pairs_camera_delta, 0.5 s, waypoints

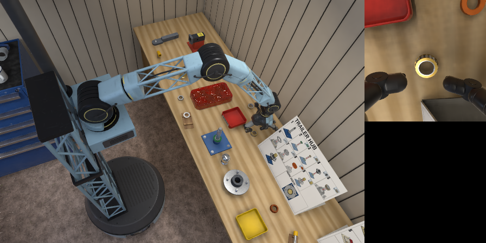R 441 51 1535, -4 53 84, 98 -13 13, 48, tips 0 -37 158, 30 125 157, 0 35 160, -30 124 157. Base. Camera 2212, 3 -53 -85

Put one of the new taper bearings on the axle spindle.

position x=+1 y=+23 z=+43 rotation rx=+0.3 ry=+0.5 rz=+0.3 grip=+1 thumb thumb_x=+0 thumb_y=+0 thumb_z=+0 index index_x=+0 index_y=+0 index_z=+0 middle middle_x=+0 middle_y=-1 middle_z=+0 | base forward=+0 left=+0 turn_left=+0.0
